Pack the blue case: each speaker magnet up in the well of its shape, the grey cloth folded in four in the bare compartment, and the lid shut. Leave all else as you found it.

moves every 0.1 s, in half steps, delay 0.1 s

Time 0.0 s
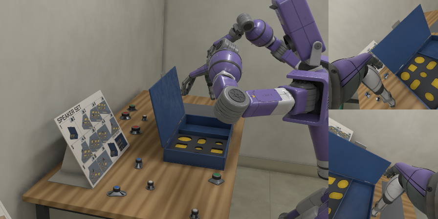C519 R574597719500600500414500551096t515488623i521606624m504606625r487607622e655584735 L541612622500600500586500449096t515512623i521394624m504394625r487393622e558596541

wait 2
Li501500500r500511501
Li502500500m501500500r500542494
Li502500500m502500500r502563467
Lr503551448
Lr503523456
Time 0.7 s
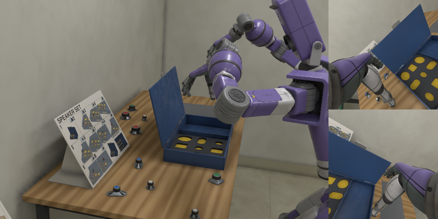C519 R574597719500600500414500551096t515488623i521606624m504606625r487607622e655584735 L541612622500600500586500449096t515512623i523395624m505394625r488438613e558596541

Lr501503477
Lr500500492
Li501502501r500499496
L501516490500508500500t500494501i501509501m500506500
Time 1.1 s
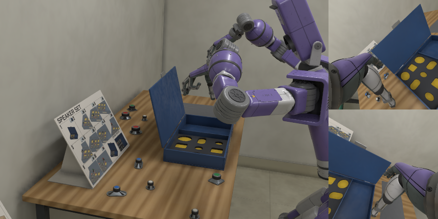C519 R574597719500600500414500551096t515488623i521606624m504606625r487607622e655584735 L541612622500600500586500449096t515512623i523394624m506394625r490460568e558596541

L502540474500522500500t500489501i500514501m500512500r500500499
L502564458500536500500t500489501i500512500m500512500
L502582446500548500500t500488500i500510500m500512500
L502592442500552500500t500487500i500511500m500512500
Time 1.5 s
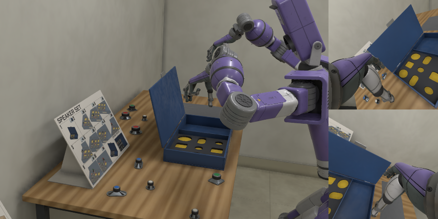C519 R574597719500600500414500551096t515488623i521606624m504606625r487607622e655584735 L541620617500600500578500437081t515502624i524408626m506404625r490460566e564598531

L507596440500554500500t500488500i500511500m500512500
L514596447502554500500t500497500i500499500m500501500
L520596456502554500500t500488499i500504499m500505499r500500499
L533600468500556500500t500498500i500503500m500503500r500500501
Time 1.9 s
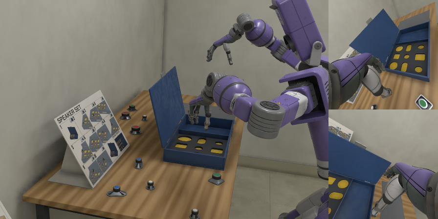C519 R574597719500600500414500551096t515488623i521606624m504606625r487607622e655584735 L543640605500600500548500412057t515490624i524419626m506417625r490460566e581597514

L544598478500554500500t500497500i500504500m500505500
L553596485500554500500t500493500i500504500m500504500r500499500
L556592488500554500500t501480497i499509499m500508498r500500497
L550578491500546500500t500501500i500499500m501500500r500500499
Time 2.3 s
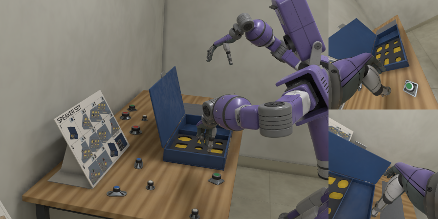C519 R574597719500600500414500551096t515488623i521606624m504606625r487607622e655584735 L550658600500600500515500401049t515485624i524421625m506420625r490460567e585596512

L542562492500536500500r500500501
L529544494500526502500m500496501
L519526497500516500500r500500501
L508512499500508500500
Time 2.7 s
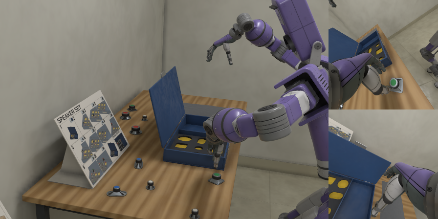C519 R574597719500600500414500551096t515488623i521606624m504606625r487607622e655584735 L560674598500600500484500401045t515482624i524422625m507422625r490460566e583599513

L504504499500504500500
hold
L500500500
hold
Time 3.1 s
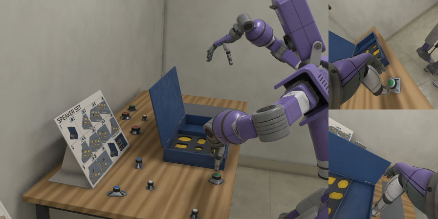C519 R574597719500600500414500551096t515488623i521606624m504606625r487607622e655584735 L562676598500600500478500402049t515485624i524421625m506421625r490460566e583599513

hold
L500504500
L500526500
L500548498
L500552500
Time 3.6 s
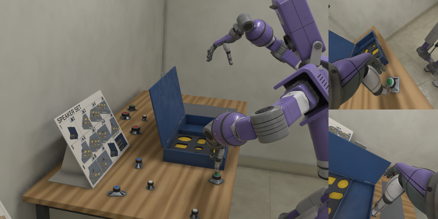C519 R574597719500600500414500551096t515488623i521606624m504606625r487607622e655584735 L562680598500600500479500402049t515485624i524421625m506421625r490460566e582600514

L500546500t500497500i500503500m500502500
L500530500t500491500i500508500m500508500
L500514500t500488500i500512500m500512500
Lt500490500i500511500m500511500
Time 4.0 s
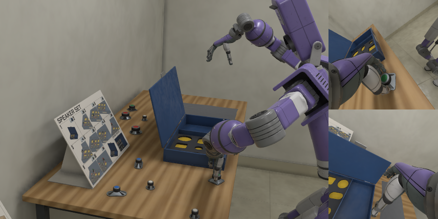C519 R574597719500600500414500551096t515488623i521606624m504606625r487607622e655584735 L562688598500600500479500402042t515482624i524424625m506424625r490460566e580604515

L500502500t500496499i500502499m500501499r500500499
Lt501489497i499504498m500501498r500500497
Lt502481495i499507498m500505498
Li499509498m500507498r500500497
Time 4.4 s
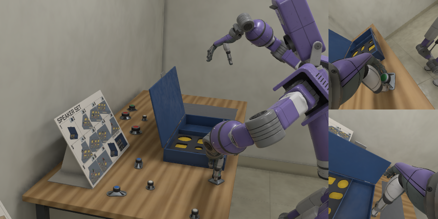C519 R574597719500600500414500551096t515488623i521606624m504606625r487607622e655584735 L562689598500600500479500402030t515475624i524430625m506430625r490460565e580605516

Lt502483496i499511498m500509498r500500497
Lt502482495i498512497r500500497
Lr500500497
L500496500r500500497
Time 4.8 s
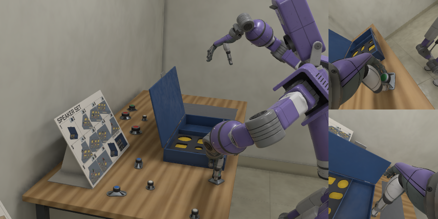C519 R574597719500600500414500551096t515488623i521606624m504606625r487607622e655584735 L562689598500600500479500402028t515474624i524430625m506431625r490460561e580605516

L500474500
L500448502r500499498
L501426506
L504416517500498500500
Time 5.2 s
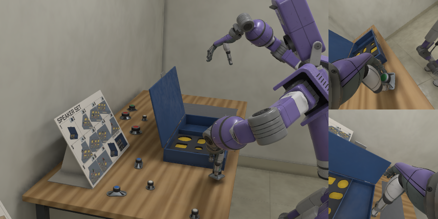C519 R574597719500600500414500551096t515488623i521606624m504606625r487607622e655584735 L562683598500600500479500402028t515474624i524430625m506431625r490459558e581602514

L506426543500490500500r500499499
L510446570498482500500
L513466591500478500500e452536541
L514480601500476500500r499499499e439544558
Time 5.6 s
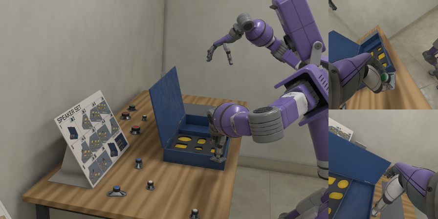C519 R574597719500600500414500551096t515488623i521606624m504606625r487607622e655584735 L564667609499600499487499401028t515474624i524430625m506431625r490458557e580601515

L513488605502476498500e435548569
L513492603502476498500e438550582
L516492601500476500500e440548592
L516492599500476500500
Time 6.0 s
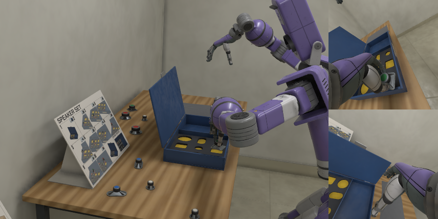C519 R574597719500600500414500551096t515488623i521606624m504606625r487607622e655584735 L566665631500600500504500400028t515474624i524430625m506431625r489457556e566612530

L514496601502476500500
L512504599502476500500
L512530585500478500500
L511556564500484500500
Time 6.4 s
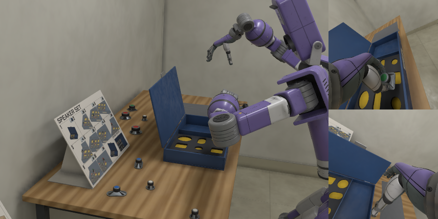C519 R574597719500600500414500551096t515488623i521606624m504606625r487607622e655584735 L569665652500600500521500402028t515474624i524430625m506431625r489457556e557622552

L507566535
L503558510e509526507
L500544500
L498524500
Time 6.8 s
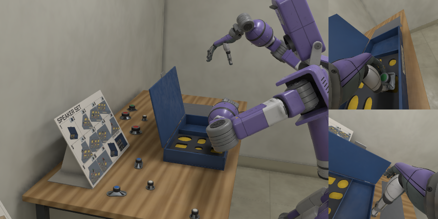C519 R574597719500600500414500551096t515488623i521606624m504606625r487607622e655584735 L571678659500600500526500404028t515474624i524430625m506431625r489457556e557630562

hold
L500502498
L500500498
hold
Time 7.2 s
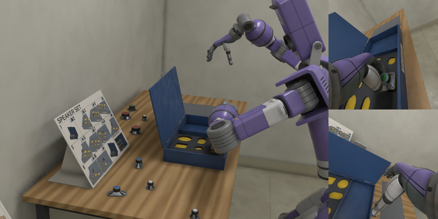C519 R574597719500600500414500551096t515488623i521606624m504606625r487607622e655584735 L570680658500600500526500404028t515474624i524430625m506431625r489457556e558632562

hold
L500502500
L500506498500498500500
L499508496
L499510496500498500500
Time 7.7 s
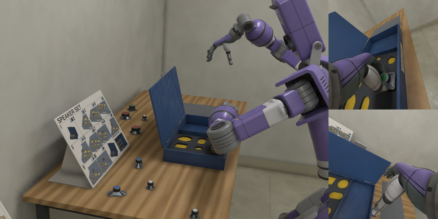C519 R574597719500600500414500551096t515488623i521606624m504606625r487607622e655584735 L570681658500600500527500404028t515474624i524430625m506431625r489457556e558632562

L500510498
L500510498
L500510500
L500512500
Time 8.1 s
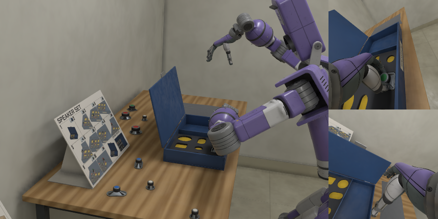C519 R574597719500600500414500551096t515488623i521606624m504606625r487607622e655584735 L570683658500600500528500404028t515474624i524430625m506431625r489457556e559633561

L500508500
hold
L500500500t501491498i499506499m500504499
Lt500499500i500500501m500501500
Lt500501500i500499500m500499500
Lt500501500i500498500m500498500
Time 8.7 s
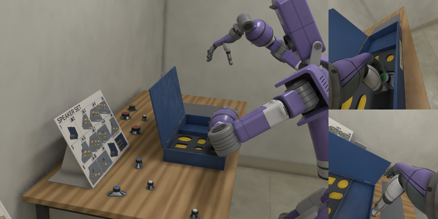C519 R574597719500600500414500551096t515488623i521606624m504606625r487607622e655584735 L570684658500600500528500404030t515475624i524430626m506431625r489457556e559634561

Lt500502500i500498500m500498500
Lt500502500i500497500m500497500
Li500498500
Lt500502500i500500499r500501503
Lt500502500r501502506
Lr501503507
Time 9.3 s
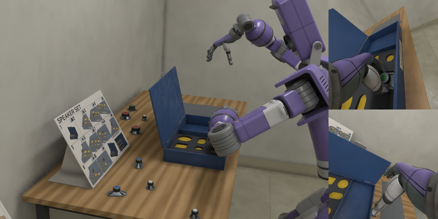C519 R574597719500600500414500551096t515488623i521606624m504606625r487607622e655584735 L570685658500600500528500404036t515478624i524426626m506427625r489457556e559634561

Li500499500r500501506
Lr500500504
Lr500500503
hold
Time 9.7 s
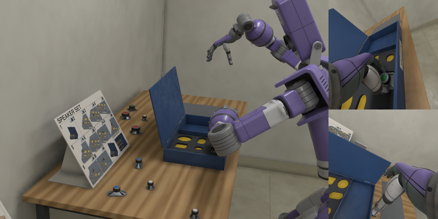C519 R574597719500600500414500551096t515488623i521606624m504606625r487607622e655584735 L570685658500600500528500404038t515480624i524426625m506427625r490460564e559634561

hold
L500476500
L500448500
L496424497
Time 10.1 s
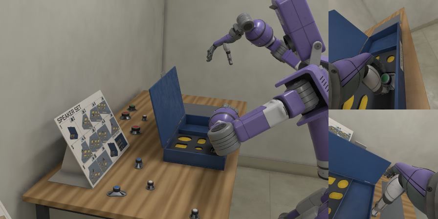C519 R574597719500600500414500551096t515488623i521606624m504606625r487607622e655584735 L570681658500600500528500404038t515480624i524426625m506427625r490460566e559633561

L491416493500498500500e480454497
L471424478500494500500
L449442460500490500500
L431468444500486500500
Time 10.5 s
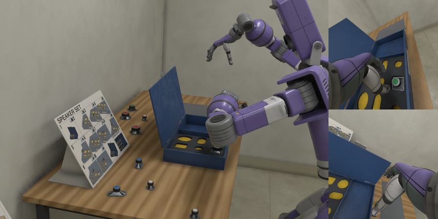C519 R574597719500600500414500551096t515488623i521606624m504606625r487607622e655584735 L566665655500600500530500405038t515480624i524426625m506427625r490460566e555625559

L422492438500484500500
L420504438498484500500
L420506438498484500500
L416506435500484500500
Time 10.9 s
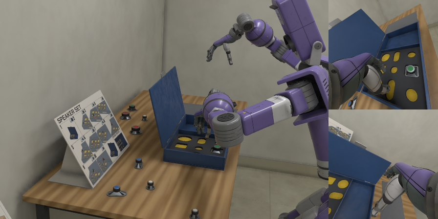C519 R574597719500600500414500551096t515488623i521606624m504606625r487607622e655584735 L552663643500600500540500408038t515480624i524426625m506427625r490460566e558618546

L417506433500484500500
L420506436500484500500
L418506440500484500500e515478470
L415506445500484500500
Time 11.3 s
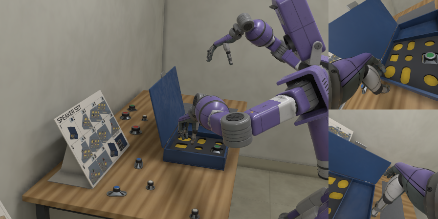C519 R574597719500600500414500551096t515488623i521606624m504606625r487607622e655584735 L532664628500600500552500414038t515480624i524426625m506427625r490460566e563614535

L408504454500482502500
L405504474500482502500
L402502494500482500500
L400504510500482500500
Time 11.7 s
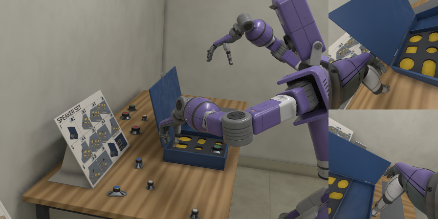C519 R574597719500600500414500551096t515488623i521606624m504606625r487607622e655584735 L512665620500600500562500422038t515480624i524426625m506427625r490460566e563612534

L400508520500484502500
L407520525500484502500e467514572
L416534524500484502500e473514573
L432542520500486502500
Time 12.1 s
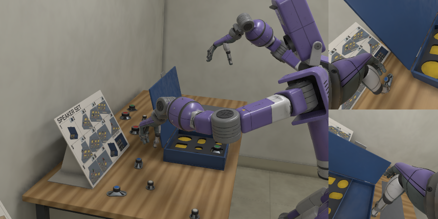C519 R574597719500600500414500551096t515488623i521606624m504606625r487607622e655584735 L491668624501600500571500430038t515480624i524426625m506427625r490460566e557616547

L456540514500490502500
L475530508498492502500
L485518504
L493508503
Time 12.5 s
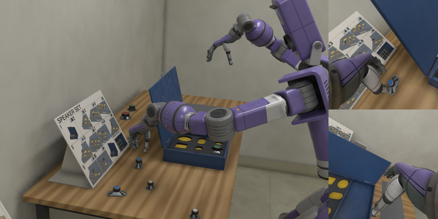C519 R574597719500600500414500551096t515488623i521606624m504606625r487607622e655584735 L483675626500600500576499435038t515480624i524426625m506427625r490460566e554619558

hold
hold
L500528500
L498552502502500500500
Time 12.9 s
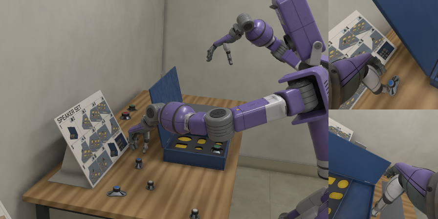C519 R574597719500600500414500551096t515488623i521606624m504606625r487607622e655584735 L482676626500600499576500435038t515480624i524426625m506427625r490460566e554620560

L500558502
L500546500t500497500i500501500m500502500
L500530500t500492500i500507500m500508500
L500516500t500488500i500511500m500512500
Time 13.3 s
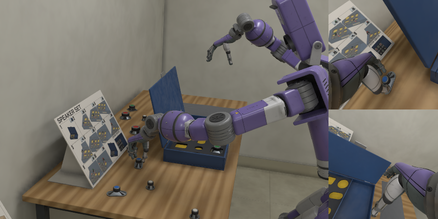C519 R574597719500600500414500551096t515488623i521606624m504606625r487607622e655584735 L482687627500600500576500435036t515478624i524427625m506428625r490460566e555624562

Lt500489500i500511500m500511500
Lt500501500i500504500m500505500
Lt501497499i499500500m500502499
Lt502488496i499502499m500504497r500500498
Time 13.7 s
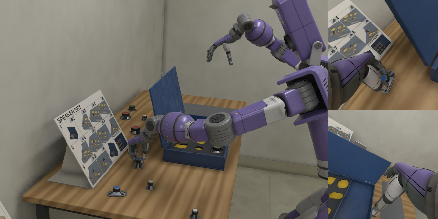C519 R574597719500600500414500551096t515488623i521606624m504606625r487607622e655584735 L482688626500600500576500435022t515473625i524436625m506436626r490460566e555625563

Lt502479494i499506498m500507496r500500497
Lt502480493i499508497m500509496
Lt501481494i498509497m499510496r500500497
Lr500500497
